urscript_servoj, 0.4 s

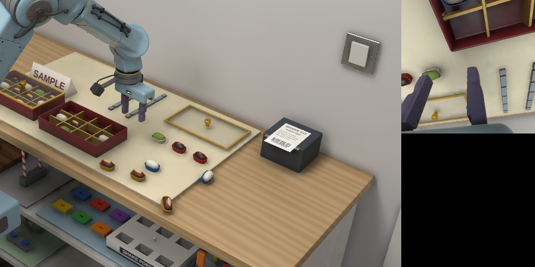R joints 46 27 31 106 -34 60 -19, 495 -179 968, -1 0 -100, 5 100 0, 48. Torso joints 477. Camera -643 -1139 1850, 71 45 -54, 58 -81 8
servoj([0.7964, 0.4737, 0.5451, 1.8583, -0.5883, 1.0540, -0.3388])
rq_move(86)
set_torso([0.477])

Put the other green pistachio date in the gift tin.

servoj([0.8029, 0.6089, 0.4900, 1.6732, -0.6397, 1.1107, -0.4141])
